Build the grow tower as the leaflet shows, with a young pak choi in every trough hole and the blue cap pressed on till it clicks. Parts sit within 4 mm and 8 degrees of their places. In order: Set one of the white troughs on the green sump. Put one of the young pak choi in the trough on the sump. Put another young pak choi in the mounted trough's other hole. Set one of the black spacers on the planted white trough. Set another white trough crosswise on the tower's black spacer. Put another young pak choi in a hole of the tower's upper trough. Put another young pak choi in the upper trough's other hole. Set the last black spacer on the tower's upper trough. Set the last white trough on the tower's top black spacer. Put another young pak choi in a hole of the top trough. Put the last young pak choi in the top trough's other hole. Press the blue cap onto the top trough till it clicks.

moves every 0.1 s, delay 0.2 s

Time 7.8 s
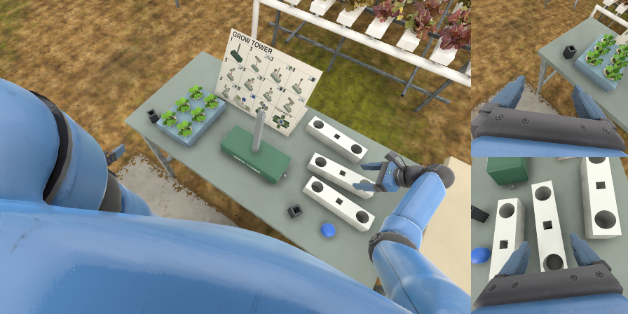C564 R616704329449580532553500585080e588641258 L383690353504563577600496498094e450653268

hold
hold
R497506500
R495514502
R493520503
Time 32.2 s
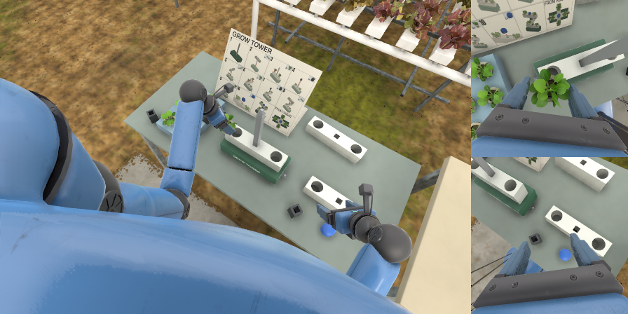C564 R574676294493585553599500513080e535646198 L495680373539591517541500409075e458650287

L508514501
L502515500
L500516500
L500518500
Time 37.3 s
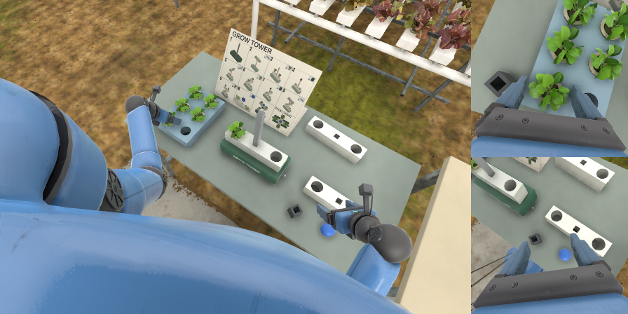C564 R574676294493585553599500513080e535646198 L429710400521588542590500457086e442645301

L500500500500500500500
hold
hold
L500499500500500500497
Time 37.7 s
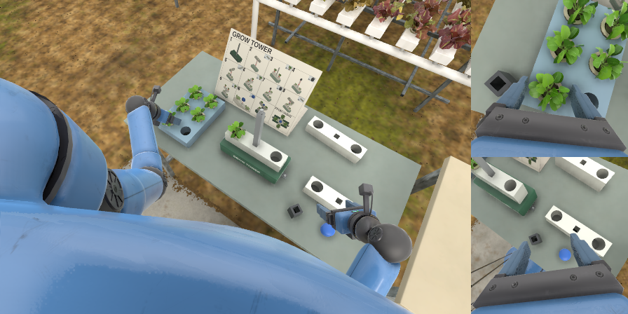C564 R574676294493585553599500513080e535646198 L429710400520588542590500457082e442645301

hold
L500500500500500500497
hold
L500500500500500500497
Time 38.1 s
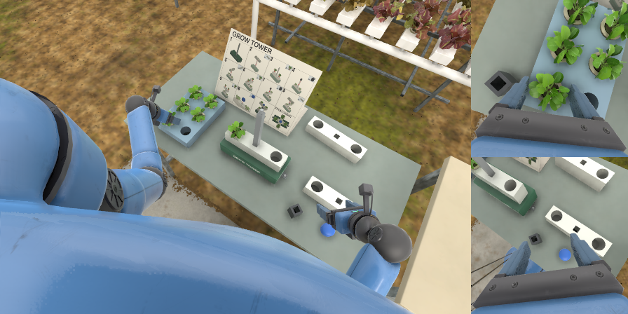C564 R574676294493585553599500513080e535646198 L429710400520588542590500457075e442645301

hold
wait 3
L500491500
L500481500
L500474500
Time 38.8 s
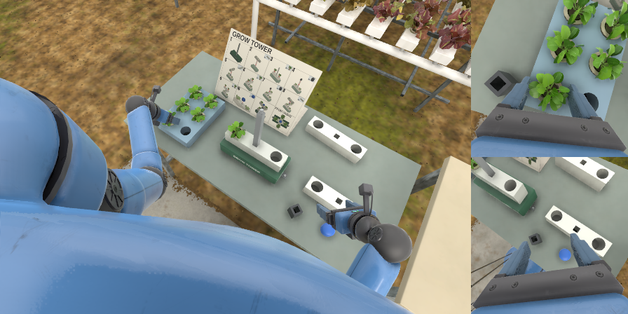C564 R574676294493585553599500513080e535646198 L429710400520588542590500457074e442645301

L500470499
L500467493500498500500
L501466485500497500500
L502469473500494500500
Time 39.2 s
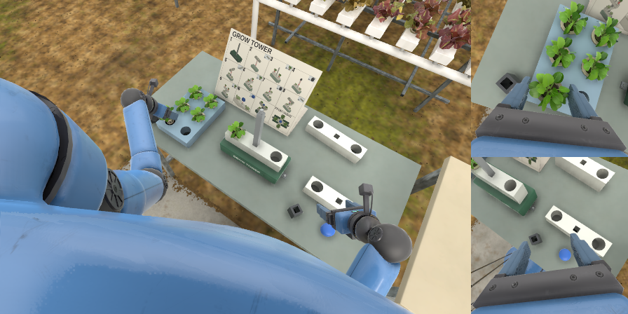C564 R574676294493585553599500513080e535646198 L429700400520588543590500457074e442646299

L502473462500491499500
L503477455500490499500
L503479453500491500500
L503482455500491500500
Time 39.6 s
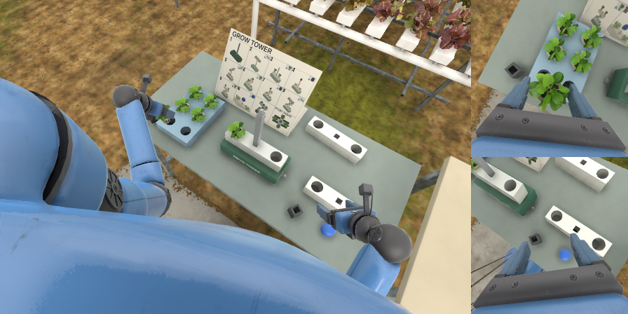C564 R574676293493585553599500513080e535646198 L429686389516588544594500465074e446649289

L503485460499492500500
L503488470499495500500
L502492481500497499500
L501497491
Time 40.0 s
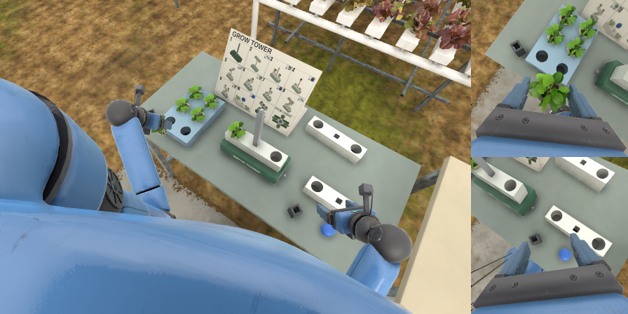C564 R574676294493585553599500513080e535646198 L430678370510588546598500478074e451653272

L500500497
hold
hold
hold
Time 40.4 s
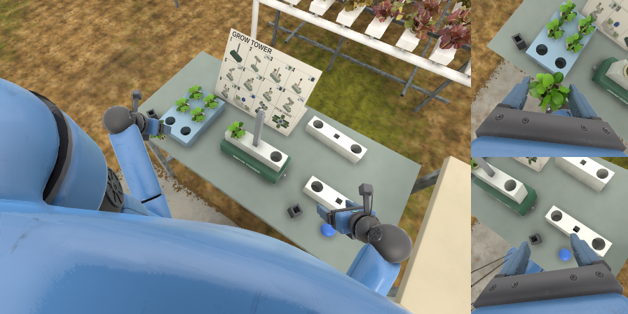C564 R574676294493585553599500513080e535646198 L431676364510588547598500481074e453653268

B496496492
B490488477
B482479461
L503496496500500501500 B476472449
B472468441
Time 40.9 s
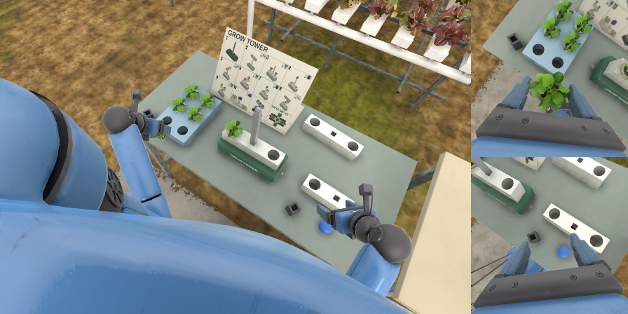C564 R574676293493585552599500513080e536646196 L432677364510588546598499481074e454653266

B470466437
B470467438
B473471443
B478476452
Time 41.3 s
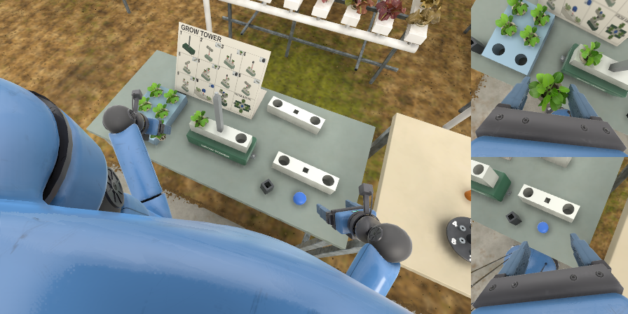C564 R573676294493585553599500513080e534646199 L431675364509588546598500481074e452653268

B485482464
B492490480
hold
hold
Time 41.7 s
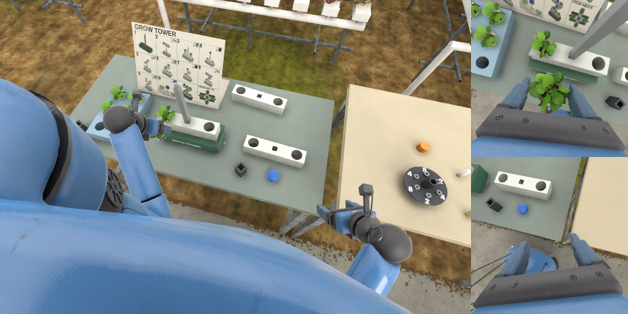C564 R574676294493584553599500513080e534646199 L431675365509588546598500481074e453653269

hold
hold
hold
hold
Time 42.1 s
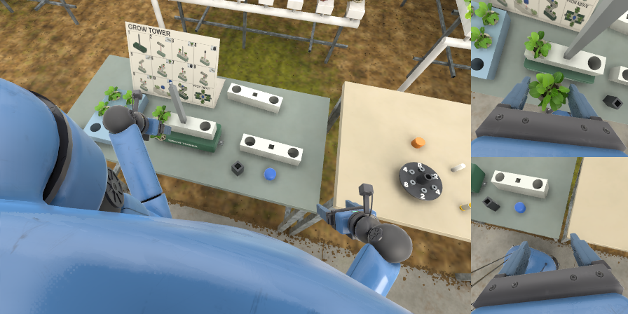C564 R574676293493585553599500513080e535646197 L431676364509588546598500481074e454653267

hold
hold
hold
hold
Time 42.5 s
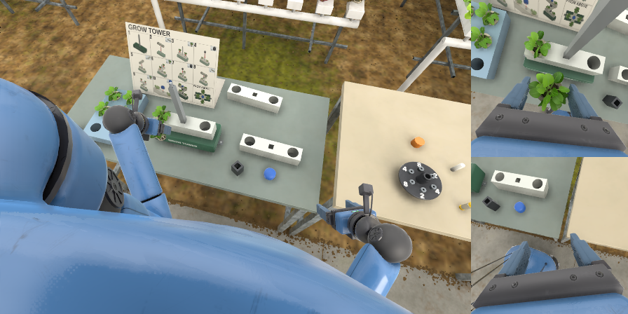C564 R574676294493585553599500513080e534646199 L431675365509588546598500481074e453653268

L510501501500503500500
L522502503500506500500
L535504506500510500500
L545505508500514500500
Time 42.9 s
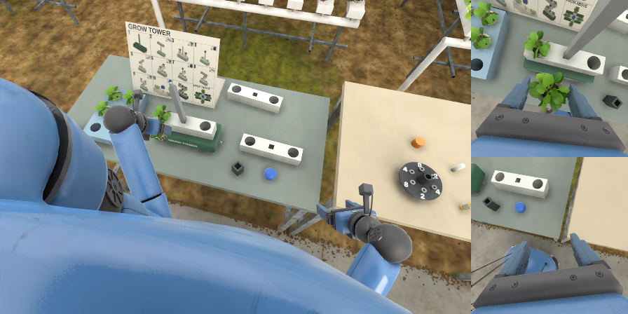C564 R574676294493585553599500513080e535646198 L433676365510588546598500479074e453653268

L549506508500515500500
L547506508500514500500
L537504506500511499500
L524502504500508499500
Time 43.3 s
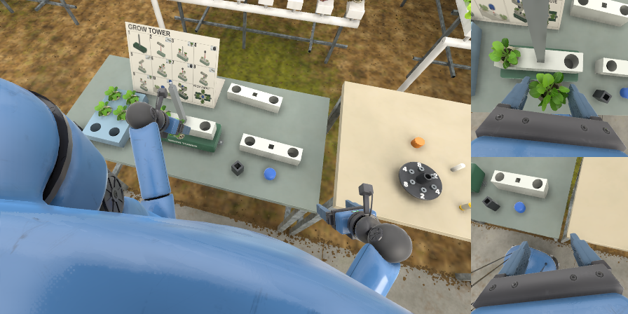C564 R574676294493585553599500513080e535646198 L451678368518588543592500461074e453653268

L512501502
hold
hold
hold
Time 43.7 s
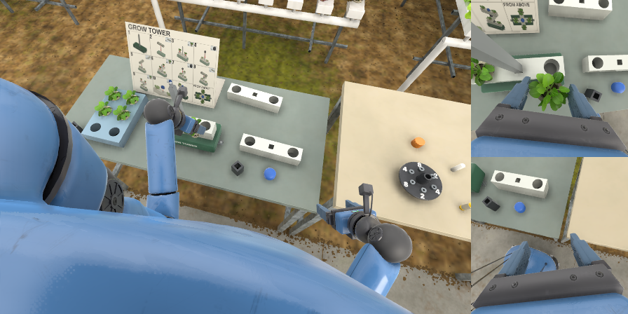C564 R574676294493585553599500513080e535646198 L462680370523588540587500450074e453653270

hold
hold
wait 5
L505500507
L510500515
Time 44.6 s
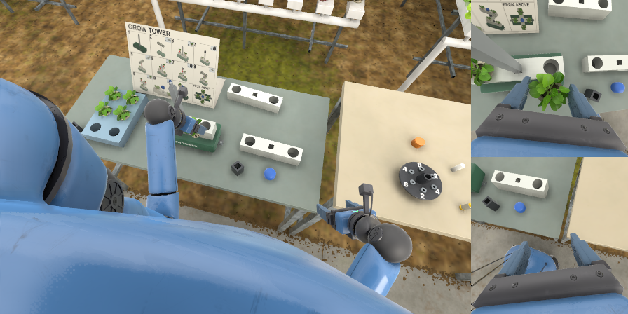C564 R574676294493585553599500513080e535646198 L462680370523588541587500450074e454653270

L514501522
L516503525501500500500
L513507522
L509511515
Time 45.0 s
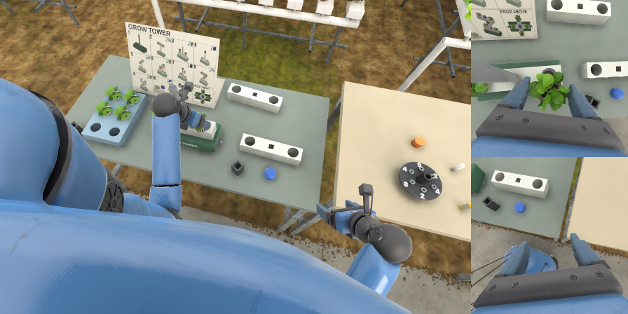C564 R574676294493585553599500513080e535646198 L467680377523588541587500450074e454652275

L505513507
L501514502
L500516499
L500518499
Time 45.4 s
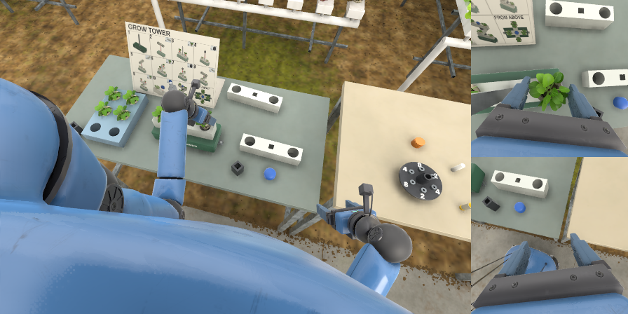C564 R574676294493585553599500513080e535646198 L471686382523588541587500450074e454652281

L500516500
L500512500500500501511
L499506500
hold
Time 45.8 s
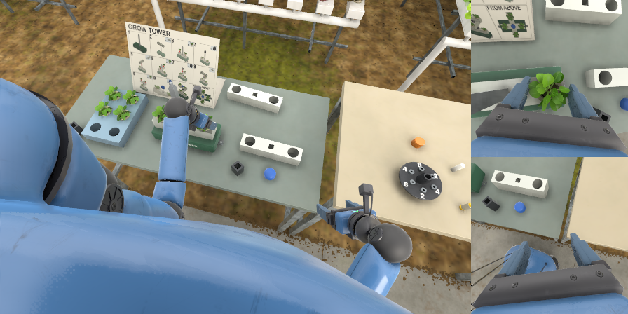C564 R574676294493585553599500513080e535646198 L471693382523588541587500450074e454652279

L500500499
hold
hold
hold
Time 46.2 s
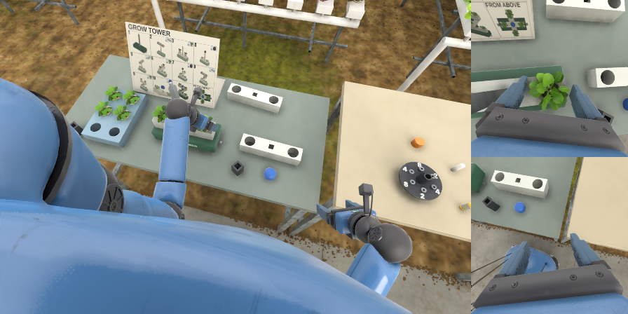C564 R574676294493585553599500513080e535646198 L470694382523588541587501450085e454652279

L498491498
L497483495
L496477491
L496474487501500499495
L501477478502501498500
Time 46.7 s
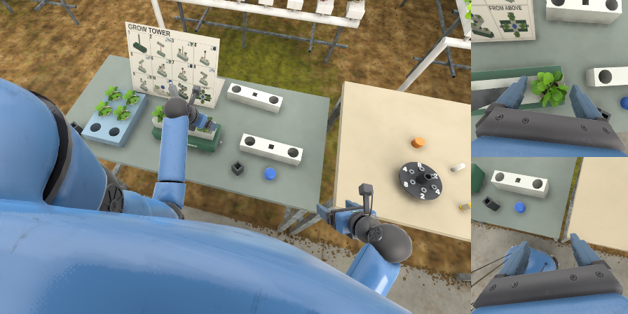C564 R574676294493585553599500513080e535646198 L470690381523588541587501450085e454652278

L507485469504502497495
L515496462506503496500
L523506459508505495495
L530515461509508494500
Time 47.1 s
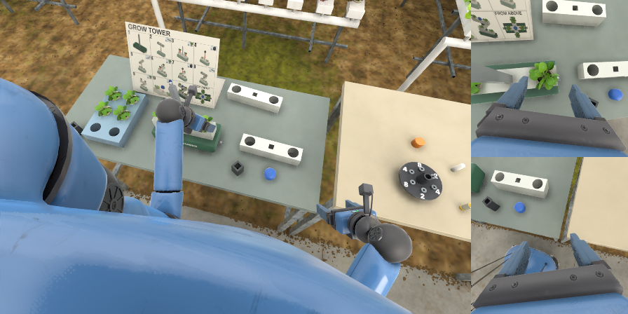C564 R574676293493585553599500513080e535646198 L470681372525586544586500449080e454653269

L534521466509510493500
L535526472509511493500
L535529476508512493495
L534530477507511493500
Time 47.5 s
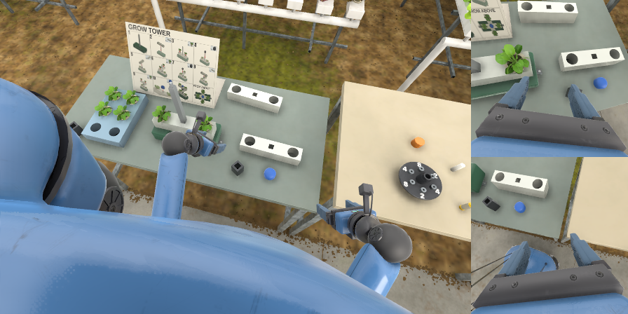C564 R574676294493585553599500513080e535646199 L482687355538577551580500440075e452651247

L530528479506509493495
L521521483504507495500
L513513488503504497495
L506507494
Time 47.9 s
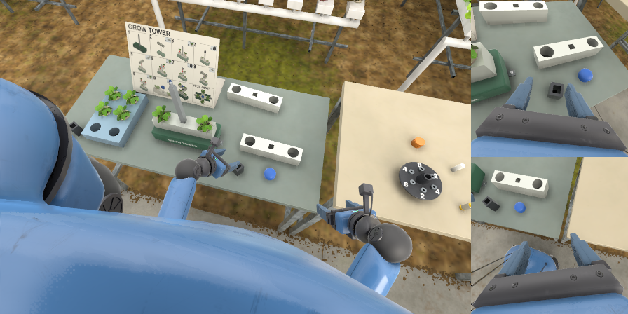C564 R574676294493585553599500513080e535646198 L497699345553567552570500428065e447648237

L502502498500501499500
L500500500
hold
hold
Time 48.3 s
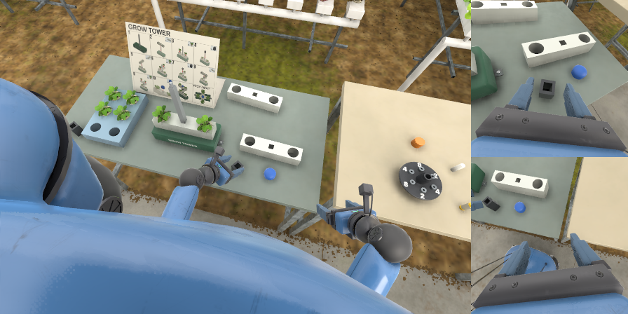C564 R574676294493585553599500513080e535646198 L500703341557564551567500426060e445647236

L502506502500499500497
L504513504500499500497
L505519506
L506523507
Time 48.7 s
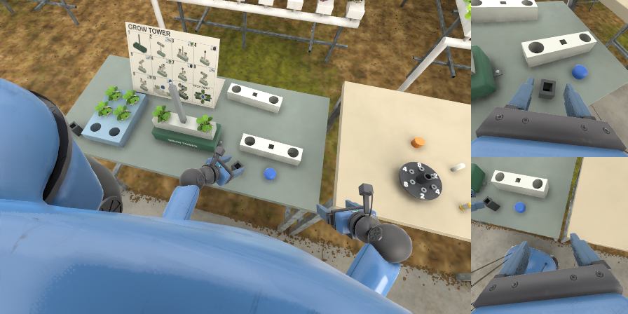C564 R574676294493585553599500513080e535646198 L501705342557564552567500426060e445648237

L506522506
L505518504
L504514503
L502510502
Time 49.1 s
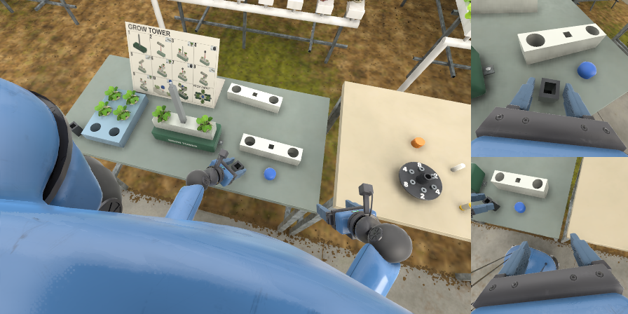C564 R574676294493585553599500513080e535646198 L503714345557564552567500426057e446649242

L501505502
hold
hold
L500500499500500500495
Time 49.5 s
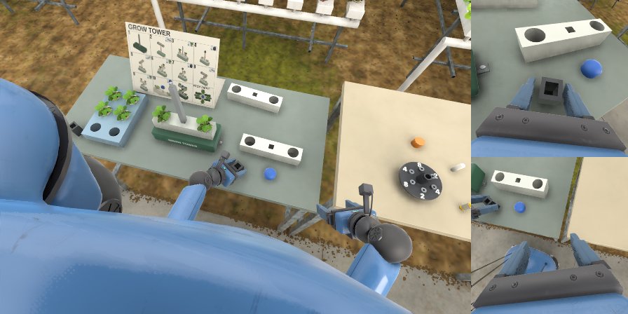C564 R574676294493585553599500513080e535646198 L504718346557564552567500426057e447650245

hold
L500500500500500500495
hold
L500499500500500500495
hold
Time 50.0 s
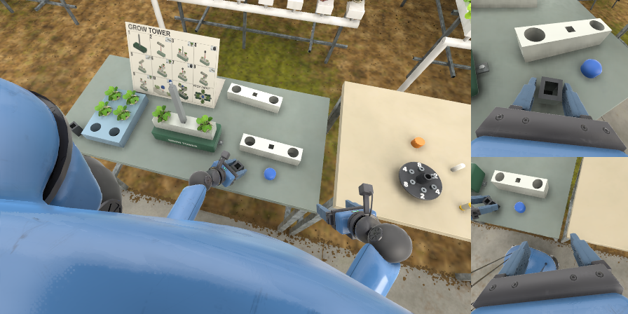C564 R574676294493585553599500513080e535646198 L504718346557564552567500426052e447650246

hold
hold
L500500500500500500495
hold
L500500500500500500495
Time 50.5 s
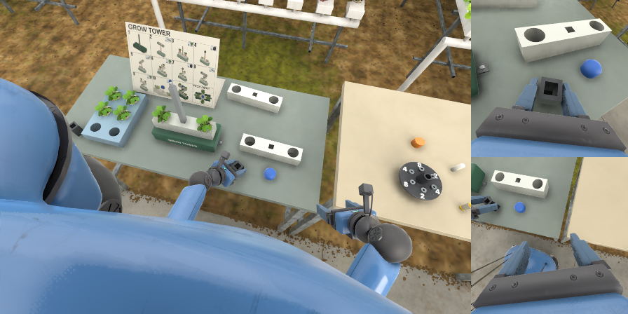C564 R574676294493585553599500513080e535646198 L504718346557564552567500426042e446650245

hold
L500500500500500500495
hold
L500500500500500500495
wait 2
L500491500
L498481501500499500500
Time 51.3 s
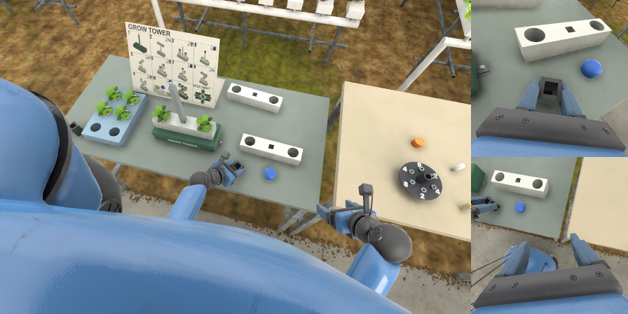C564 R574676294493585553599500513080e535646198 L504718346557564552567500426040e446650245

L493470504500496500500
L488461508500494500500
L482456512500491500500
L478455515500489500500
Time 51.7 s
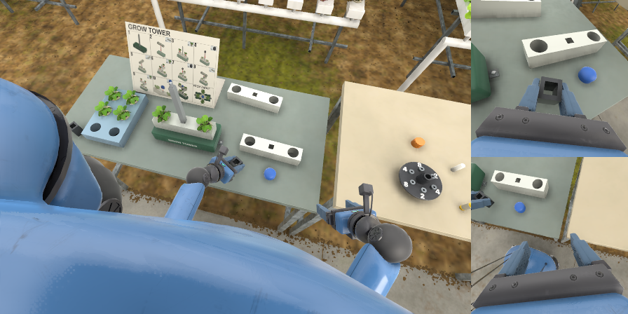C564 R574676294493585553599500513080e535646198 L502708347555564554570500429040e446649243

L476455516500489500500
L476456516500490500500
L477456517500490500500
L477456517500490501500
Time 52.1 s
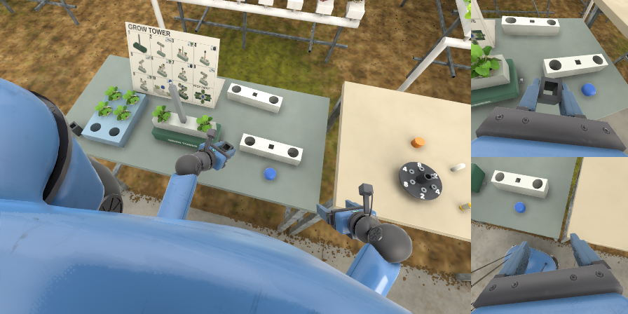C564 R574676294493585553599500513080e535646198 L492688353546564561580500440040e447648239

L477456516501490501500
L477455517501491500500
L478455517500492500500
L478455516500492500500
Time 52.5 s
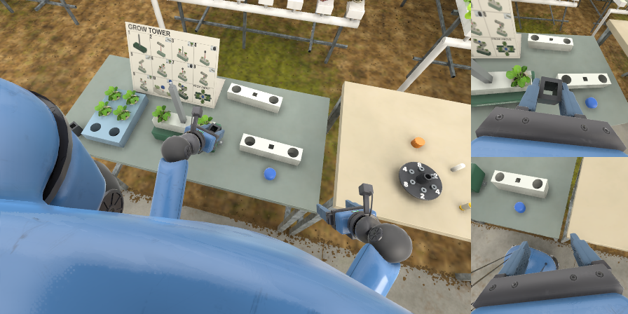C564 R574676294493585553599500513080e535646198 L482669360536564568588500453040e450650243

L478456516500492500500
L478456516500492500500
L479458516500492500500
L481462514500492501500
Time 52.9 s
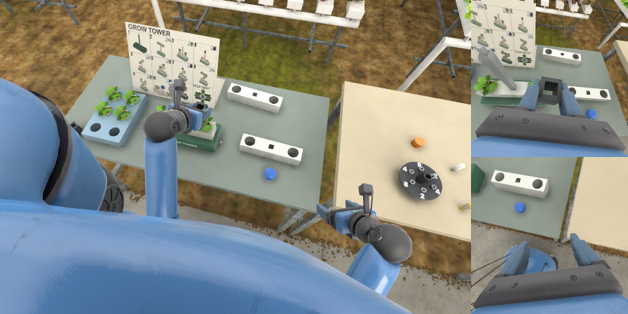C564 R574676294493585553599500513080e535646198 L472649368528564572593500464040e453652255

L485472511500494501500
L490482507500496500500
L495491503
hold
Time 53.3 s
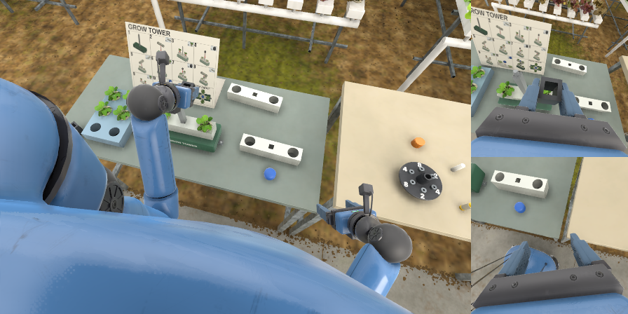C564 R574676294493585553599500513080e535646198 L465634373520564574597500474040e454653271

L500499500
hold
hold
hold
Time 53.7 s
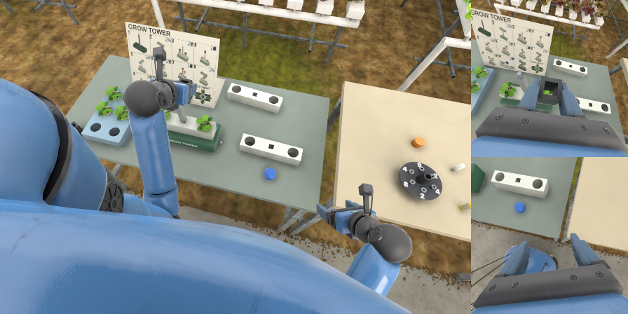C564 R574676294493585553599500513080e535646198 L464633373519564574597500475040e454652274

hold
L494500506
L487501513
L482501519
L479502522
L478502523
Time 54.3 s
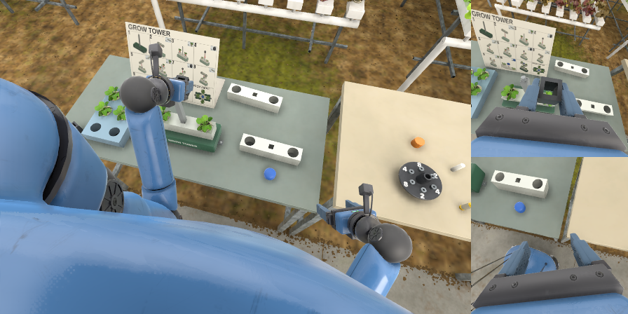C564 R574676294493585553599500513080e535646198 L460633377519564574597500475040e453652277

L478502522500500499500
L482503518
L486506513
L493509507
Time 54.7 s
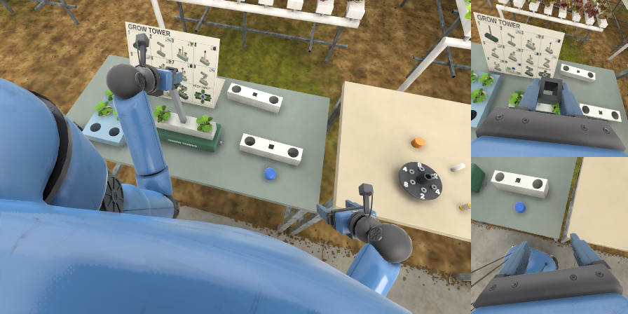C564 R574676294493585553599500513080e535646198 L451634387520564574597499474040e450651285

L498510502
L500511500
L500512499
L500511499
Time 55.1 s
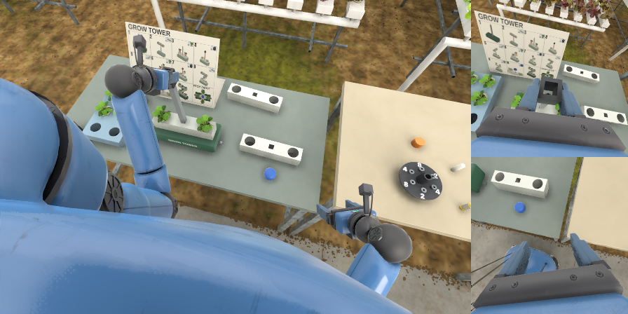C564 R574676294493585553599500513080e535646198 L448638390520564574597499474040e450650286

L500512499
L500517500
L500522500
L501527500
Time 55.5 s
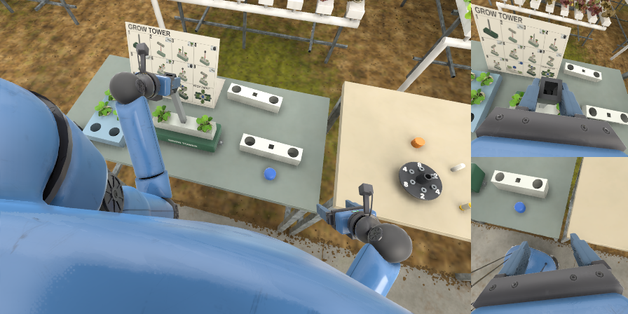C564 R574676294493585553599500513080e535646198 L448644390520564574597499475040e450651282

L500531500
L500532500
L500532500
L500532500
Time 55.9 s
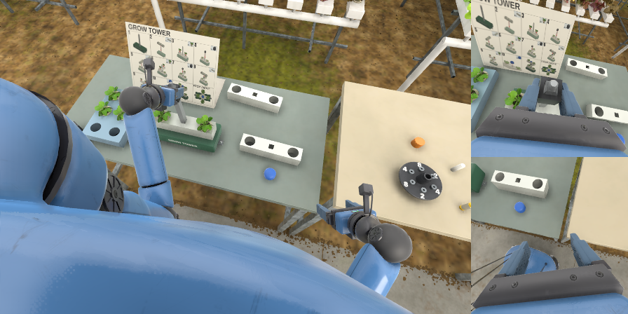C564 R574676294493585553599500513080e535646198 L448657390520564574597499474040e452652276

L500531500
L500532500
L500532500
L500532500
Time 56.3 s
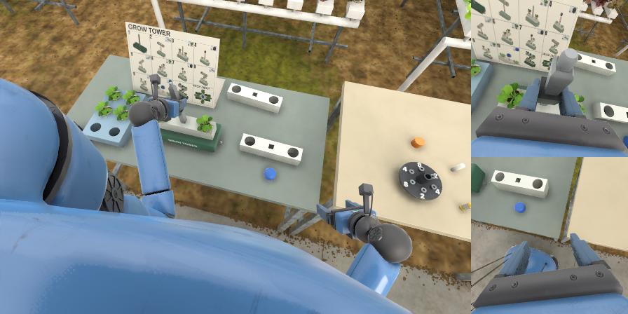C564 R574676294493585553599500513080e535646198 L448671390520564574597499474040e453653271

L500531500
L500526500
L500520500
L500515500
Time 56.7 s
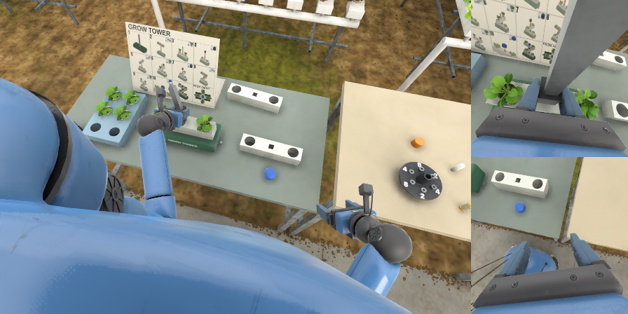C564 R574676294493585553599500513080e535646198 L448685390520564574597499474040e453653269

L500510500
L500505500
hold
hold
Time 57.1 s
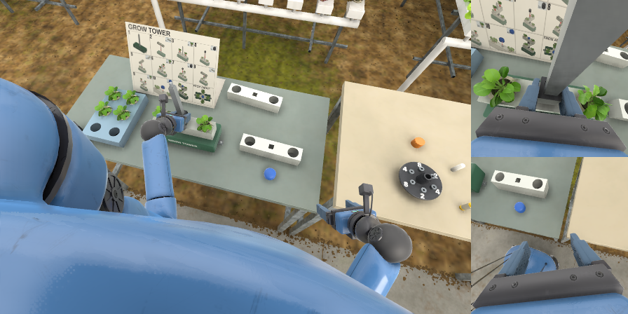C564 R574676294493585553599500513080e535646198 L448691390520564574597499474040e453653269

L500500501500500500500
hold
hold
hold
L500500500
hold
hold
hold
L500500500500500500518
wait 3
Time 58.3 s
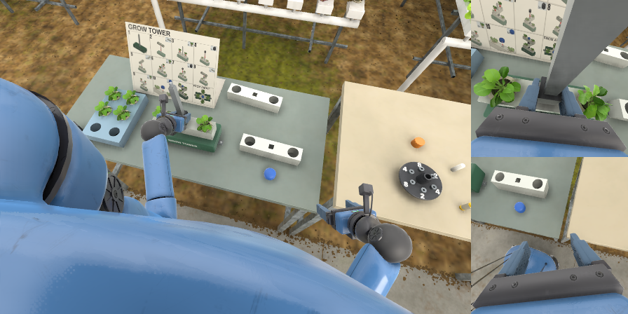C564 R574676294493585553599500513080e535646198 L448691390520564574597500474040e453653268

hold
hold
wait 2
L499492497
L499483493500501500500
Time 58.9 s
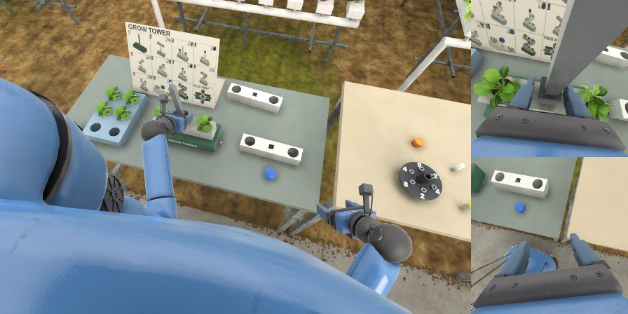C564 R574676294493585553599500513080e535646198 L448691390520564574597500474058e453653268

L497478487500502500500
L496477480500504500505
L496479470500510500500
L498484462500515500510
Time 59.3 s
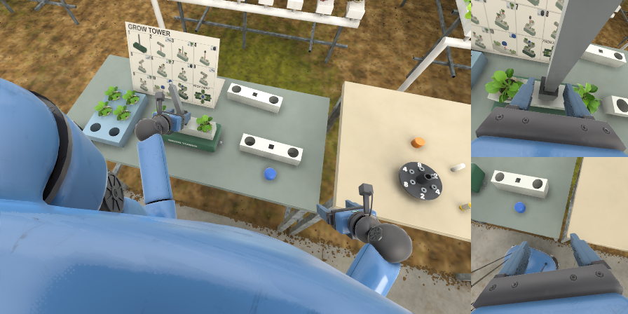C564 R574676294493585553599500513080e535646198 L447683386521564574596500472058e454653266

L504488462500518500500
L510490464499519500505
L516491468499519500500
L522492473499519500504
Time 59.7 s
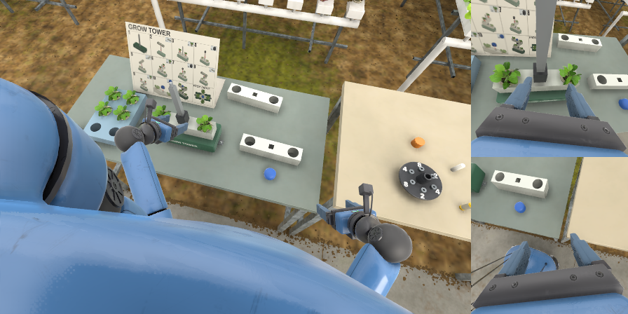C564 R574676294493585553599500513080e535646198 L448676370537564567587500451072e457652259

L527493478499520501500
L531495482498520501503
L535496486498519501500
L539498490499519501500
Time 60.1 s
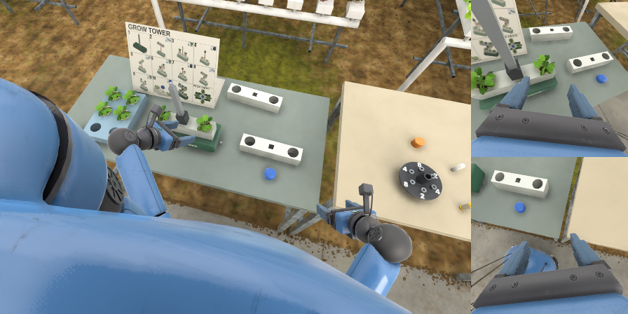C564 R574676294493585553599500513080e535646198 L458673359554566553570500428079e458652257

L542501494499519502500
L543503498498519502500
L544507502498519502500
L545510504499519503500
